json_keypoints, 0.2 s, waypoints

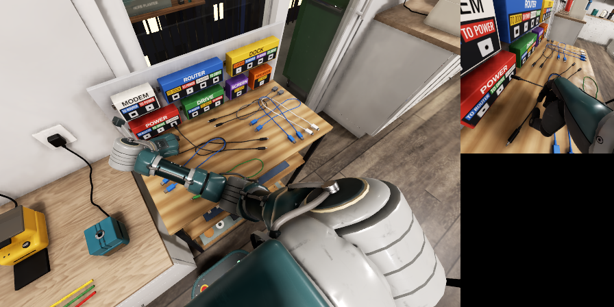R 577 -70 79, 43 0 -90, 0 -100 0, 5, tips 18 33 105, 18 62 107, 7 43 73, -10 40 65, -21 39 59. Base. Head -34 57. Camera 111 -40 663, 44 -30 -84, -56 -83 0
{"arm": {"points": [525.9, -69.8, 187.7, 577.2, -57.3, 79.2, 577.2, -82.2, 79.2], "thumb": [17.9, 32.6, 105.4], "index": [18.1, 61.7, 106.6], "middle": [6.6, 43.2, 72.9], "ring": [-10.0, 40.3, 65.1], "little": [-21.3, 39.3, 58.8]}, "base": [0.0, 0.0, 0.000], "head": [-0.600, 1.000]}

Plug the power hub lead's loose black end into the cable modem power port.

{"arm": {"points": [530.5, -83.1, 176.9, 577.9, -56.3, 69.3, 584.4, -78.9, 69.1], "thumb": [18.0, 33.0, 105.2], "index": [18.0, 60.2, 106.9], "middle": [6.6, 43.3, 73.0], "ring": [-10.1, 40.3, 65.1], "little": [-21.5, 38.6, 59.7]}, "base": [0.0, -1.0, -0.001]}
